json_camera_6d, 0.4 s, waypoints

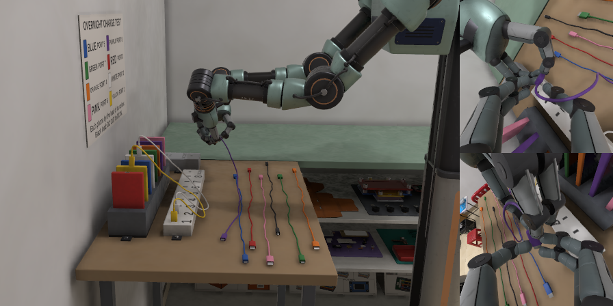R -45 -35 1570, -7 87 -50, -85 20 48, 9, tips 0 -15 130, 12 12 131, -12 10 131. L -62 -57 1545, 5 51 86, 50 73 -46, 20, tips 0 19 145, 12 -19 147, -12 -17 146. Base. Camera 1398, 1 -96 -27
{"right": {"position": [-0.045, -0.035, 1.570], "rotation": [-0.517, -0.457, -0.724, -0.853, 0.204, 0.481], "gripper": 0.009, "thumb": [0.000, -0.015, 0.130], "index": [0.012, 0.012, 0.131], "middle": [-0.012, 0.010, 0.131]}, "left": {"position": [-0.062, -0.057, 1.545], "rotation": [0.863, -0.456, 0.215, 0.502, 0.733, -0.460], "gripper": 0.020, "thumb": [0.000, 0.019, 0.145], "index": [0.012, -0.019, 0.147], "middle": [-0.012, -0.017, 0.146]}, "base": [0.000, 0.000, 0.000]}

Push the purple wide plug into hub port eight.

{"right": {"position": [-0.046, -0.035, 1.570], "rotation": [-0.517, -0.457, -0.723, -0.853, 0.204, 0.481], "gripper": 0.000, "thumb": [0.000, -0.009, 0.126], "index": [0.012, 0.005, 0.128], "middle": [-0.012, 0.007, 0.129]}, "left": {"position": [-0.059, -0.053, 1.549], "rotation": [0.862, -0.458, 0.218, 0.505, 0.727, -0.465], "gripper": 0.007, "thumb": [0.000, 0.011, 0.145], "index": [0.012, -0.011, 0.146], "middle": [-0.012, -0.011, 0.146]}, "base": [0.000, 0.000, 0.000]}
